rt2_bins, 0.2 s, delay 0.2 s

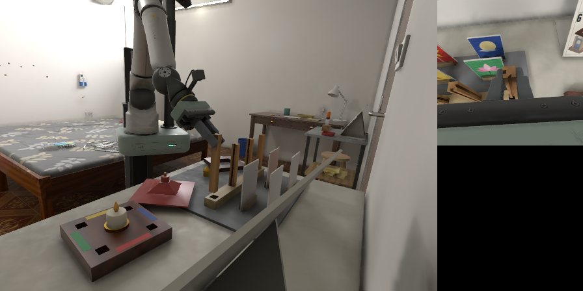R 636 96 189, 67 41 -62, 52 -85 0, 17. Base. Camera 1138 -149 320, -87 44 -25, 43 90 7

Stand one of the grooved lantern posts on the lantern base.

0 141 96 128 128 128 123 255 128 128 128
